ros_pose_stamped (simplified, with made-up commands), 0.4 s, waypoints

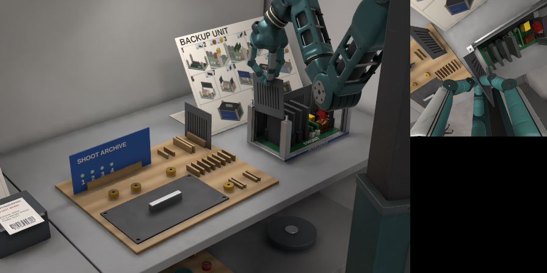R 489 120 216, -2 2 -100, -54 -84 0, 0, tips 0 -6 151, 9 5 150, -5 3 152. Base. Camera -926 557 816, 87 -17 -46, -19 -98 -1
pose: {position: {x: 0.4895, y: 0.1202, z: 0.2162}, orientation: {x: -0.960, y: 0.280, z: 0.010, w: 0.005}}
gripper: {position: 0.0000}
thumb: {thumb_x: 0.0000, thumb_y: -0.0064, thumb_z: 0.1510}
index: {index_x: 0.0093, index_y: 0.0054, index_z: 0.1502}
middle: {middle_x: -0.0053, middle_y: 0.0030, middle_z: 0.1516}
base: {forward: 0.0000, left: 0.0000, turn_left: 0.000}

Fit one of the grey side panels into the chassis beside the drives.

pose: {position: {x: 0.4824, y: 0.1163, z: 0.2073}, orientation: {x: -0.960, y: 0.276, z: -0.019, w: 0.032}}
gripper: {position: 0.0151}
thumb: {thumb_x: 0.0000, thumb_y: 0.0120, thumb_z: 0.1396}
index: {index_x: -0.0120, index_y: -0.0068, index_z: 0.1350}
middle: {middle_x: 0.0189, middle_y: -0.0110, middle_z: 0.1324}
